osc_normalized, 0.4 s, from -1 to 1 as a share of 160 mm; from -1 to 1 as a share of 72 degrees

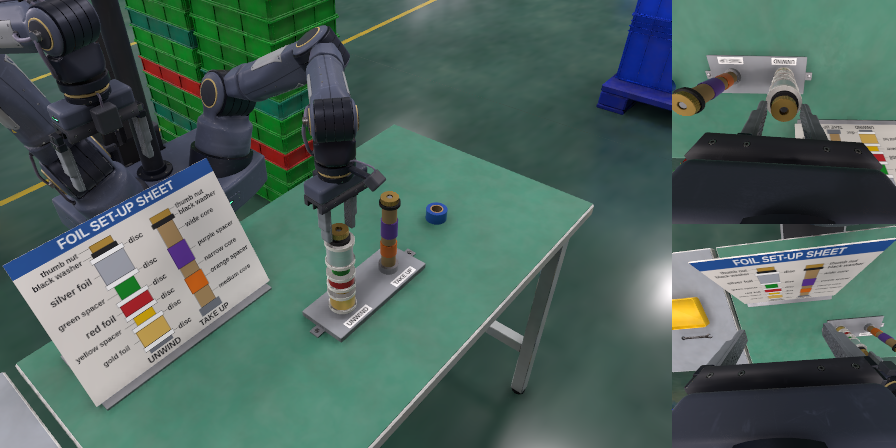R 372 -246 1215, 0 0 -100, 0 100 0, 110. L 588 29 1026, 0 0 -100, -7 -100 0, 47. Base. Camera 1154 -540 1699, -55 54 -64, 73 68 -4

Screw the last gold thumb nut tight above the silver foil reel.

[0.000, 0.000, 0.000, 0.000, 0.000, 0.000, -1.00, 0.001, -0.002, 0.001, 0.001, 0.001, 0.680, 0.14, 0.000, 0.000, 0.000]
